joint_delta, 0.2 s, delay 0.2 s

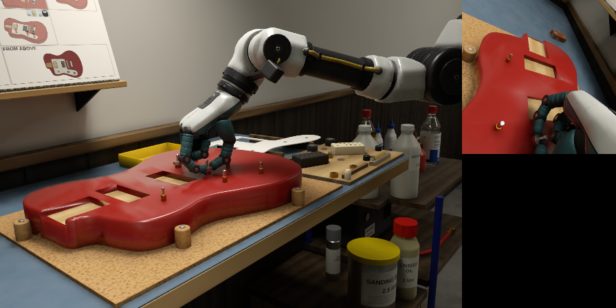R joints 34 1 72 4 -69 -6, 625 -226 52, 0 0 -100, 100 10 0, 2, tips 11 34 107, 25 57 108, 7 45 70, -10 41 62, -21 41 56. Torso joints 442. Base. Camera 736 479 258, -21 -95 -24, -97 22 -4

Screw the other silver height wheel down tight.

R502502496502502499498t509506497i495497498m500500499r500500500l500500500 B500500500
